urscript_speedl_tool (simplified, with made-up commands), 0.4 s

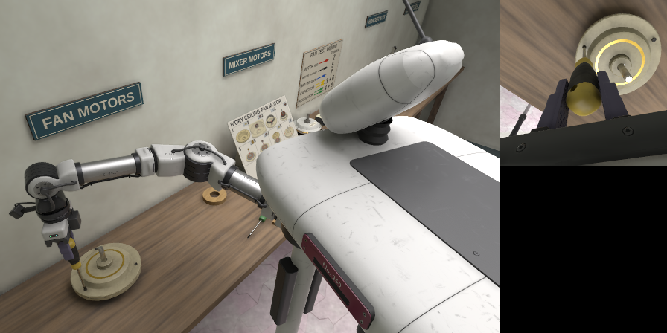R -436 692 587, 0 100 0, -29 0 96, 33. Base. Camera 919, 3 57 82, 100 -5 0

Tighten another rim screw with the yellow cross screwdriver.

speedl(in_tool([0.000, 0.000, 0.000, 0.00, 0.02, 1.98]), a=5)
rq_move(200)
set_base([0.000, 0.000, 0.000])
